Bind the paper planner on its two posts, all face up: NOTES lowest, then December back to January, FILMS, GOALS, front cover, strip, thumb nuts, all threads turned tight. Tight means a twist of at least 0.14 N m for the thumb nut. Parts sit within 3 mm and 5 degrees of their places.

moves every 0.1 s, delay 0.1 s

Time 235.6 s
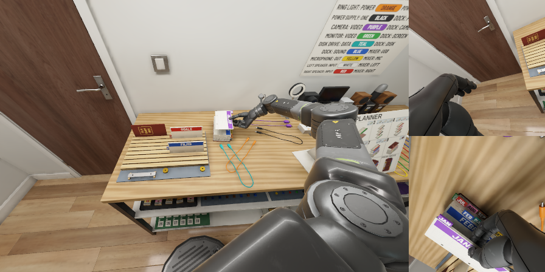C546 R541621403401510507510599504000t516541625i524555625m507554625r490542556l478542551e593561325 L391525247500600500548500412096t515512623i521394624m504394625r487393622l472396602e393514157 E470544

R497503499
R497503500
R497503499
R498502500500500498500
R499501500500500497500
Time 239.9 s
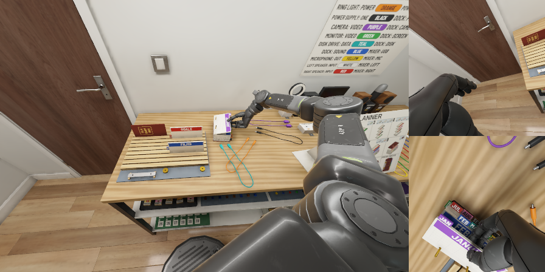C546 R541624402407536507536593503008t516536625i524559625m507559626r490543556l478542551e593556325 L391525247500600500548500412096t515512623i521394624m504394625r487393622l472396602e394514157 E470544

R518494498500499499500
R516489495502497497500
R500476491506492494500t500499500r500498503l501498502
R483465486510487490500t499499500r500499503l500499503
R470461482513483486500i499500500r500498507l501498506e510480492
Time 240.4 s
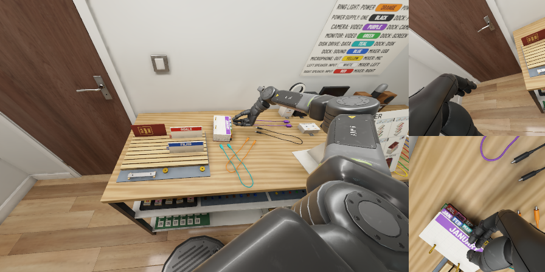C546 R544616399410543501542590514009t516535625i524558625m507559626r490542558l478541552e598552321 L391525247500600500548500412096t515512623i521394624m504394625r487393622l472396602e393514156 E470544

R465466480515481484500l500499504e506482495
R464475480515481484500r500500504e501486497
R464484479515481485500r500500502l500500502e497489501
R464489479515480485500i500501500r500500502
R464493479515480484500
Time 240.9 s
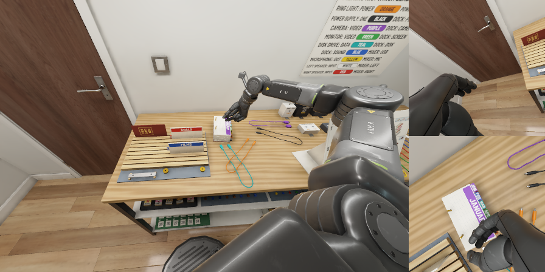C546 R527606388427568488554567552009t515535625i523558625m507559626r490541564l478540558e599545320 L391526247500600500548500412096t515512623i521394624m504394625r487393622l472396602e393514157 E470544

R463496478516481484500l500500501
R463496478516481484500r500499501l500500501
R463496477515481484500e480485512
R464496478515481484500
R464497477515480484500l501499501
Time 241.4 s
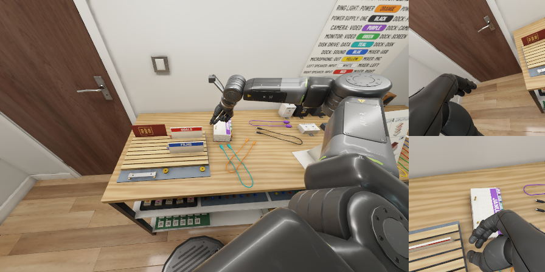C546 R510604377455589489545533583010t515535625i523559625m507559626r490540566l478540559e590539326 L391525247500600500547500412096t515512623i521394624m504394625r487393622l472396602e394514157 E470544

R463497477515480485500
R464498476516481485500
R465499476516481484500
R464501476515481484500e454484513
R465506477514481485500
